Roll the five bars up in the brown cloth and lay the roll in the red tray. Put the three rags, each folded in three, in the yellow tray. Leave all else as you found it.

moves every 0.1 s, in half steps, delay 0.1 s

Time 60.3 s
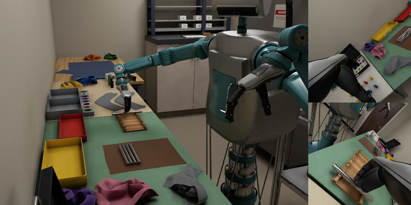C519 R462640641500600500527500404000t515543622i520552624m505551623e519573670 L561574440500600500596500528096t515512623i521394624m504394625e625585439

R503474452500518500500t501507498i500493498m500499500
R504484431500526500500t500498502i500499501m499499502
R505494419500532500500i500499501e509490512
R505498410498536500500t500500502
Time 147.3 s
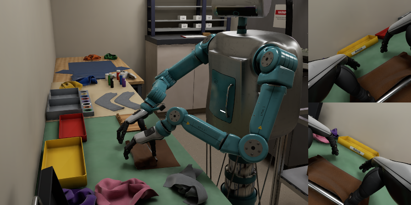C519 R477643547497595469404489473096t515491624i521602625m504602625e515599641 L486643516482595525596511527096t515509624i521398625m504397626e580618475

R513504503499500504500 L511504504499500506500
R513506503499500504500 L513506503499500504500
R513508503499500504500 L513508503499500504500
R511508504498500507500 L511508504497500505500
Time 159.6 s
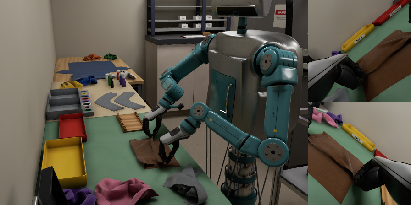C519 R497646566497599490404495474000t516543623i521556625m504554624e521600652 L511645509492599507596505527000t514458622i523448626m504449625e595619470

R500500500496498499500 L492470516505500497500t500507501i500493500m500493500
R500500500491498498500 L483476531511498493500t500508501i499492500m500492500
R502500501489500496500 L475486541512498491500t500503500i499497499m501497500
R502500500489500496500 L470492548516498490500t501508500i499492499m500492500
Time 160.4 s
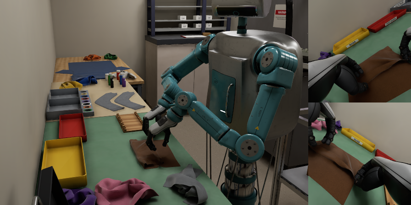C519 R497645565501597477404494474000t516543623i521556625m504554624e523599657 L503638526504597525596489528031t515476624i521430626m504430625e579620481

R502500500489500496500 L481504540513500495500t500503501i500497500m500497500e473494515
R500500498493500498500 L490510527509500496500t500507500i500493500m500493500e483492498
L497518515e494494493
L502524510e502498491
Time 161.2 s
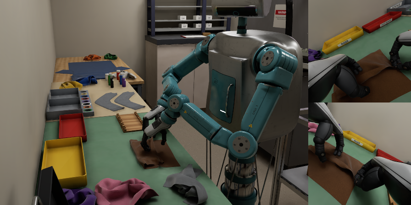C519 R497645565503596471404495473000t516543623i521556625m504554624e525598659 L500643535508594532595483526050t515485624i522420626m504421625e574619483

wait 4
L506500507
L511502512
L513504511
L514504507
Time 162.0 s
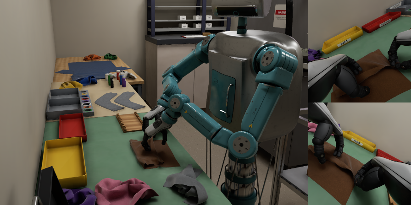C519 R497645565503596471404495473000t516543623i521556625m504554624e525598659 L501643536508594532595483526050t515485624i522420626m504421625e574619484

L515504505
L515504503
L515504501
L514504499
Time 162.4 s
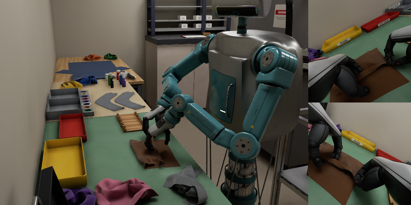C519 R497645565503596471404495473000t516543623i521556625m504554624e525598659 L504643537508594532595483526049t515485624i522420626m504421625e577620484

L516506496
L513504495
L507502496
hold
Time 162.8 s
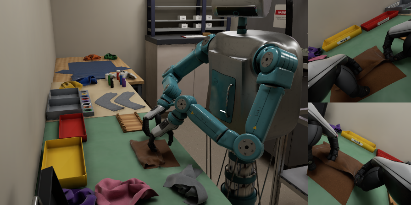C519 R497645565503596471404495473000t516543623i521556625m504554624e525598659 L507644536508594532595483526050t515485624i522420626m504421625e579621483

hold
hold
hold
hold
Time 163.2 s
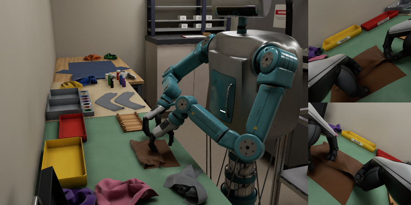C519 R497645565503596471404495473000t516543623i521556625m504554624e525598659 L507644536508594532595483526050t515485624i522420626m504421625e580621483

hold
hold
hold
hold
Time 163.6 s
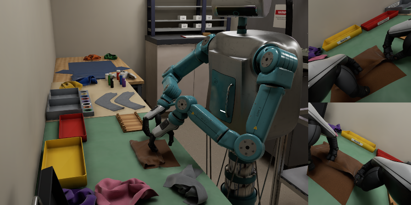C519 R497645565503596471404495473000t516543623i521556625m504554624e525598659 L507644536508594532595483526050t515485624i522420626m504421625e580621483

hold
hold
L507504502
L511508504
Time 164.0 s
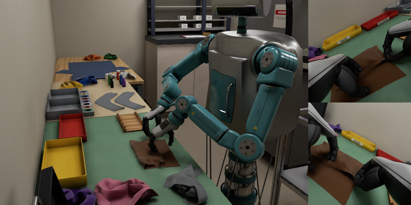C519 R497645565503596471404495473000t516543623i521556625m504554624e525598659 L507644536508594532595483526050t515485624i522420626m504421625e580621483

L513508503
L515506503
L517504502
L517502502
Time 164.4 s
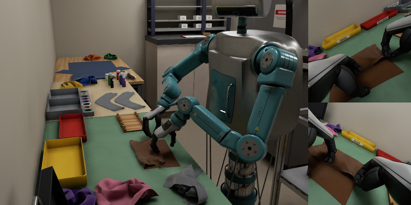C519 R497645565503596471404495473000t516543623i521556625m504554624e525598659 L510646537508594532595483526050t515485624i522420626m504421625e582622483

L517502502
L517502502
L515502503
L515500505
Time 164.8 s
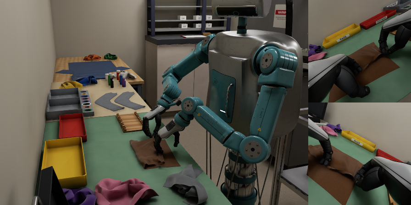C519 R497645565503596471404495473000t516543623i521556625m504554624e525598659 L514646537508594532595483526050t515485624i522420626m504421625e585623482

L517500504
L515500503
L508500500
hold
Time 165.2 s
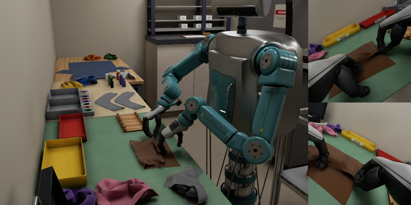C519 R497645565503596471404495473000t516543623i521556625m504554624e525598659 L517646538508594532595483526050t515485624i522420626m504421625e587623482

hold
hold
hold
hold
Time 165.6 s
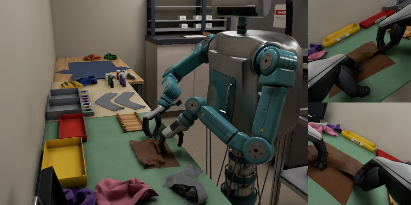C519 R497645565503596471404495473000t516543623i521556625m504554624e525598659 L517646538508594532595483526050t515485624i522420626m504421625e587623482

hold
hold
R501504498507502511500 L500488502
R502510493511502522500 L500476502
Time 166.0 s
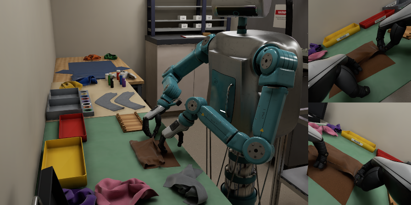C519 R497645565503596471404495473000t516543623i521556625m504554624e525598659 L517646538508594532595483526050t515485624i522420626m504421625e587623482

R502510491514502525500e501524471 L502472500e483496498
R502510493514502523500e499520471 L497472497t501503500i500498500m500498500
R501506496508502517500t500504499i499495499m500501500 L481478480t501504500i500497500m500496500
R500502498t500497501i500499500m500504501 L467486465t500502500i499498500m500498500
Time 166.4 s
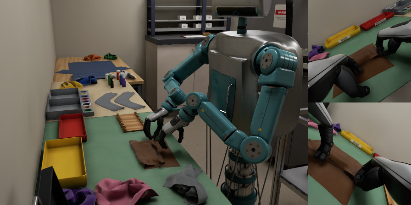C519 R497647564486597480405481474000t516543623i521556625m504554624e525603654 L517641538508594532595483526050t515486624i522420626m504420625e584622482

Rt499487501i500507500m500510501 L459492456t500506500i499494500m500494500
Rt500486501i500509500 L459494458i500495500
L475494473
Rt500495501
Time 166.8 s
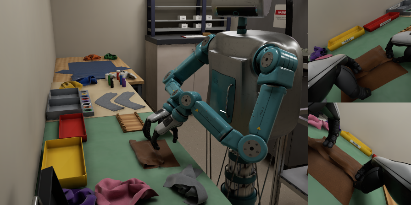C519 R497648564483597481406479474013t515534624i521561625m504562625e526603653 L509639530508594532595483526062t515491624i521414626m504415625e580620478

Rt500499500i500501500m500501500
L500500500
Rt500499500m500501500
R500498500 L498500500
R500496500t500497500i500503500m500503500 L496500499t500502500i500498500m500498500
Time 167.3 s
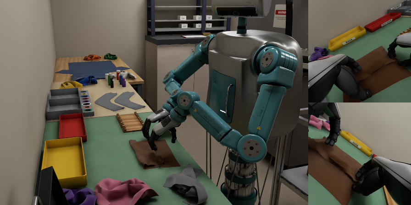C519 R497648564483597481406479474020t515529624i521565625m504564625e526603653 L508638528508594532595483526065t515493624i521413626m504413625e580619477

R500488500m500503500 L493500498t500503500i500497500
R500482500t500497500m500503500 L489500496t500502500i500498500
R500478500t500495500i500504500m500505500 L487500497t500504500i500496500m500496500
R500476500t500497500i500503500m500503500 L487500497t500502500i500498500m500498500
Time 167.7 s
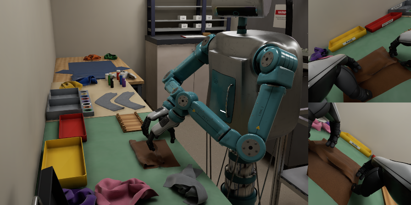C519 R497645564483597481406479474027t515526624i521568625m504568625e525603653 L506638528508594532595483526069t515495624i521411626m504411625e579619478

R500478500t500494500i500506500m500506500 L487500497t500505500i500496500m500495500
R499480496501498498500t500497500i500503500m500502500 L486500495498502500500t500502500i500499500m500498500
R494486491503496497500t500493500i500507500m500507500 L486502495496504501500t500504500i500496500m500496500
R491494488503494497500t500497500i500502500m500502500 L486504495494504501500t500502500i500498500
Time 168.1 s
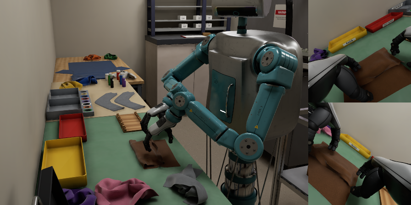C519 R497640563485597481406480473037t515521624i521573625m504573625e524602653 L504638527508595531595483525077t515499624i521408626m504407625e577618478

R488500484505494497500t500493500i500507500m500507500 L488504495492506502500t500503500i500496500m501497500
R488502482507492494500t500498500i500502500m500502500 L490502492490508502500i500498500
R488502482507492494500t500493500i500507500m500507500 L490502492490508502500t500503500i500497500m500497500
R488500482505492495500t500498500i500502500m500502500 L490504494490508502500
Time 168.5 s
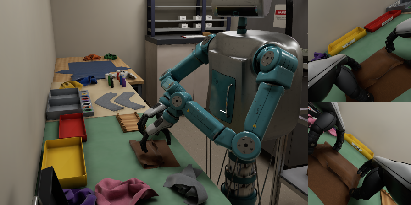C519 R494640560489598485407484467048t515515624i521579625m504579625e521601650 L501639525508596525597486522084t515502624i522403626m504404625e575617477

R488502482505494497500t500493500i500506500m500507500 L490504494491508504500t500502500i500498500m500497500
R488502482505492497500t500498500i500501500m500502500 L490504492491510504500t500502500
R488502482505492495500t500493500i500506500m500506500 L490504492491508504500i499498500m500498500
R488502482505494495500t500498500i500502500m500501500e481488480 L488504495491508504500t500502500m500498500
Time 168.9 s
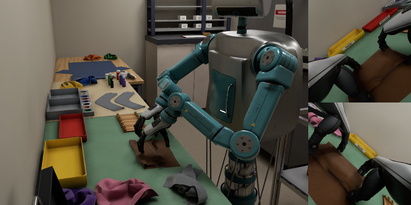C519 R492641556493599489409489461058t515510624i521583625m504584625e518600646 L499640524507598518598490516089t515505624i522401626m504401625e573616476

R489502482507492496500t500493500i500507500m500506500 L488504495491508504500t500502500i500498500m500498500
R488502482507492496500t500498500i500502500m500502500 L490504494490510502500m500498500
R488502482505492497500t500493500i500507500m500507500 L490502494491510504500t500502500i500499500m500498500
R488502482505494497500t500498500i500502500m500502500 L490504494491508504500i500499500m500498500
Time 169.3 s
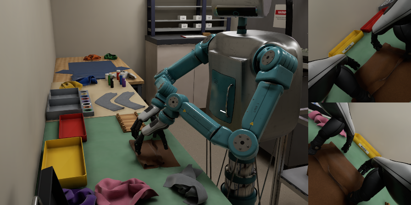C519 R489641553496600493410494456069t515505624i521589625m504589625e514598641 L496641522506599510599493510094t515508624i521398626m504399625e572615475

R488504482507494496500t500493500i500507500m500507500 L490504494491508504500t501502500i500498500m500498500
R488502482507492496500t500498500i500502500m500502500 L490504492491510504500t501502500i500498499m500498500
R488502482507492496500t500493500i500507500m500507500 L490504492491510506500m500498500
R489502482505494497500t501490499i500507500m500511500 L492504494493508506500t500501500
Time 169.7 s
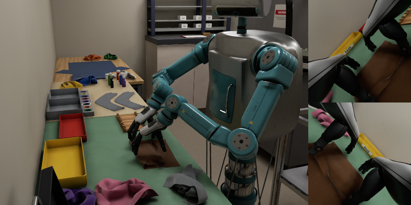C519 R487642549499600498413499451080t515499624i521594625m504594625e511596636 L494642520503600503600497504096t515510624i521397625m504396625e571613474

R493502489m500510500 L495502497495504503500
Ri500505499 L498500500498502500500
Rt500498500
L500500500
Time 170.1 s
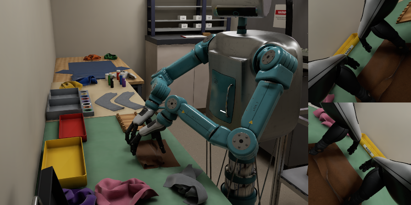C519 R486642547500600500414501449096t516490623i521603625m504605625e510596633 L493642520501600500600499501096t515511623i521396624m504395625e570613473

Rt500501500m500499500 Lt500499500m500501500
R500510500501498498500 L500510500500500498500
R500520500t500503501i500498501m500498500 L500518500t500498501i500502501m500502500
R498522499501498498500t500502501 L498522500501502498500
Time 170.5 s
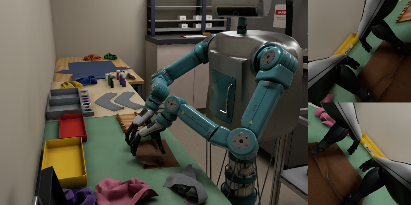C519 R486643547501600501414502449096t515490623i522604625m504604625e510596633 L493643520502600500600498501096t515510623i521396624m504396625e570613473

R498520499501498498500t500504501i500495501m500497500 L498520499501502498500t500496501i500505501m500502500
R496518499501498498500i500497501m500499500 L495518497499502496500i500503501m500501500
R496514499501496498500t500507501i499495501m500498500 L496516499499504496500t500492502i500505501m500502500
R496508499t499502500i500498500m500496500 L496508501t500497500i500502500m500504500
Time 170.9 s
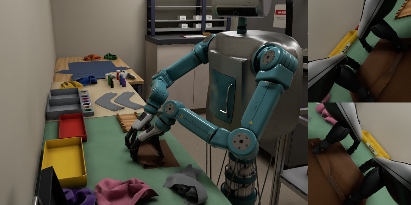C519 R485648547503600502415504447092t516494625i521600626m504602625e511597633 L492648519504600500600496499093t515507624i521400626m504398625e571613474

R496504499500498500500t500503501i500498500m500498500 L496504499500504500500t500498500m500501500
R498502499500496500500t500510501i500495500m500495500 Lt500493501i500504501m500504501
R498502500t500518501i500489501m500493500 L498502499500504500500t500484501i500511501m500507500
R496502501500498500500t500516501 Lt500483501i500512501
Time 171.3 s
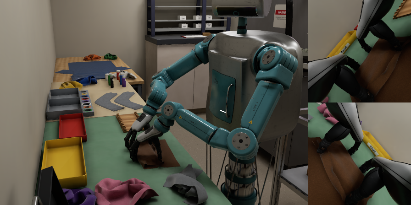C519 R484648547503600502417504445079t515502626i521595626m504598625e511597633 L492648519504600500600496496082t516500626i521404627m504401626e570613473

R496502499500496500500t500512500i500491501m500494501 L496502499500504500500
R496502499t500513499i500490500m500496500 L494500499500504500500t500487500i500509500m500504500
R496502499502496500500 L494500499500504500500t500486500i500510500m500503500
R496502499502496500500t499514499i500490500m500497500 L494502499500504500500i500510500m500503500
